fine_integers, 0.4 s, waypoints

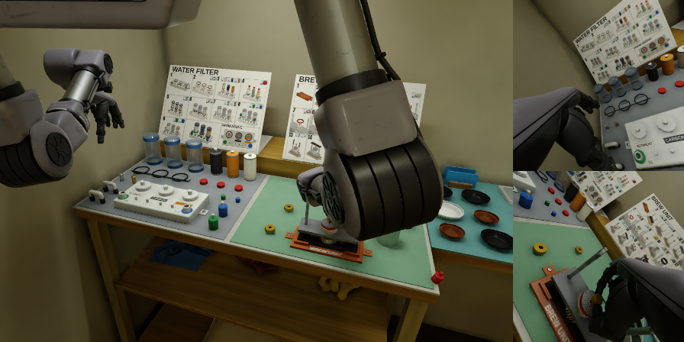R 260 -384 78, 4 -18 -98, 100 5 3, 6, tips 15 31 108, 22 59 110, 5 44 68, -12 41 60, -27 39 54. L 436 224 236, 0 0 -100, -100 0 0, 96, tips 15 12 123, 26 -105 124, 5 -106 125, -16 -106 122, -40 -102 103. Base. Camera -415 -207 569, 88 2 -47, 3 -100 1
25952,-38388,7778,20609,21605,-1557,568,1519,3055,10849,2192,5857,10956,500,4390,6753,-1152,4095,5983,-2737,3867,5434,43619,22412,23573,-22211,22211,7,9600,1505,1198,12309,2592,-10542,12444,500,-10618,12530,-1612,-10633,12168,-3972,-10202,10319,0,0,0

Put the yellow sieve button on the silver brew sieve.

26043,-38444,7440,20566,21591,-1448,0,1554,3371,10739,2192,5496,10773,500,4395,6695,-1170,4136,5953,-2764,3876,5402,43621,22376,23546,-22213,22214,0,9600,1500,1196,12309,2592,-10541,12444,500,-10618,12530,-1612,-10633,12168,-3972,-10202,10319,-3,-21,1
